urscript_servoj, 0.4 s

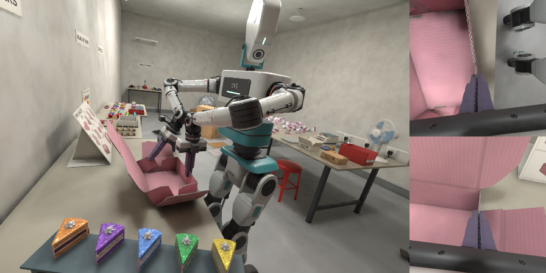R joints 83 33 -115 116 35 -71 103, 487 -131 827, 55 -3 -84, -4 -100 1, 2. L joints 81 19 -107 107 76 -73 0, 353 35 810, 0 -1 -100, -100 3 0, 2. Torso joints 385. Base. Camera 713 723 1236, -50 -82 -29, -87 48 13
servoj([1.4408, 0.5816, -2.0103, 2.0166, 0.6131, -1.2432, 1.7971]) # right
rq_move(252) # right
servoj([1.4139, 0.3308, -1.8695, 1.8744, 1.3209, -1.2808, 0.0008]) # left
rq_move(250) # left
set_torso([0.385])
set_base([0.000, 0.000, 0.0000])

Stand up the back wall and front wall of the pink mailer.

servoj([1.2870, 0.5312, -2.1554, 2.1065, 0.1106, -1.4731, 2.0740]) # right
rq_move(255) # right
servoj([1.4105, 0.3288, -1.8728, 1.8689, 1.3120, -1.2810, 0.0207]) # left
rq_move(255) # left
set_base([0.000, 0.000, -0.0001])
